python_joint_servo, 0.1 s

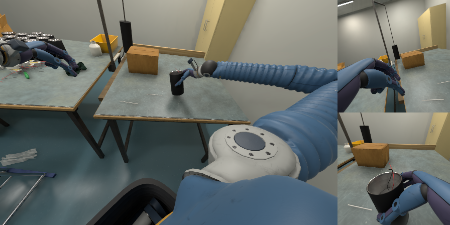R joints 77 116 -78 128 -121 34 -77, 509 -654 122, 52 43 -74, 58 -81 -6, 83, tips 15 -6 142, 23 92 142, 6 92 142, -11 90 137. L joints 73 21 -48 113 57 -63 52, 685 -157 262, -2 -64 -77, -81 46 -36, 22, tips 15 -23 144, 24 -60 142, 6 -60 142, -9 -32 71. Torso joints 224. Camera 120 -69 505, 41 -58 -70, -74 -66 12
right.servo_j([1.342, 2.033, -1.354, 2.233, -2.111, 0.588, -1.336])
right.gripper.move(0.083)
right.move_thumb(0.015, -0.006, 0.142)
right.move_index(0.023, 0.092, 0.142)
right.move_middle(0.006, 0.092, 0.142)
right.move_ring(-0.011, 0.090, 0.137)
left.servo_j([1.282, 0.365, -0.838, 1.969, 0.991, -1.106, 0.911])
left.gripper.move(0.022)
left.move_thumb(0.015, -0.023, 0.144)
left.move_index(0.024, -0.060, 0.142)
left.move_middle(0.006, -0.060, 0.142)
left.move_ring(-0.009, -0.032, 0.071)
torso.move(0.224)

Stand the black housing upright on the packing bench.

right.servo_j([1.405, 2.075, -1.474, 2.239, -2.173, 0.386, -1.274])
right.gripper.move(0.069)
right.move_thumb(0.016, 0.011, 0.143)
right.move_index(0.022, 0.078, 0.141)
right.move_middle(0.006, 0.086, 0.141)
right.move_ring(-0.010, 0.089, 0.137)
left.move_thumb(0.015, -0.023, 0.145)
left.move_index(0.023, -0.060, 0.143)
left.move_ring(-0.008, -0.032, 0.071)
